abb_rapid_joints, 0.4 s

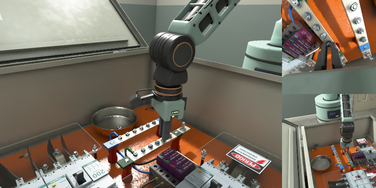R joints 0 70 -10 65 13 46 11, 718 -59 697, 0 -1 -100, -39 -92 1, 9. Torso joints 93. Camera 1042 218 1005, -61 -69 -39, -76 65 2
MoveAbsJ [-0.4,70.3,-10.0,64.5,12.5,46.1,11.2], vmax, fine, tool0;
g_MoveTo 9.3;
Set_torso [93.3];

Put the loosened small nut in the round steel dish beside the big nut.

MoveAbsJ [4.5,69.5,-0.8,64.8,1.0,45.5,-24.6], vmax, fine, tool0;
g_MoveTo 6.5;
